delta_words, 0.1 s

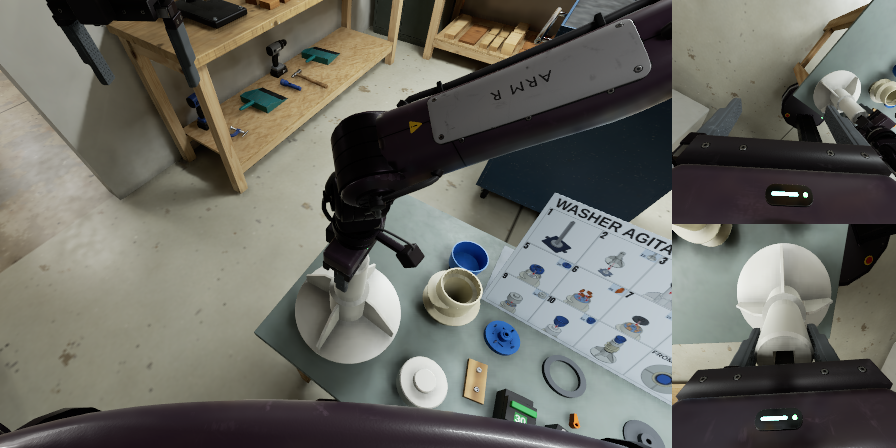R 29 497 254, 0 100 0, -54 0 -84, 60. L -253 222 405, 0 100 0, 100 0 -5, 110. Base. Camera 1465, 0 81 58, 100 0 0

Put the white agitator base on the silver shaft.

R down 27 near 2 tipaway 0 close 10 L right 0 tipaway 0 B500500500
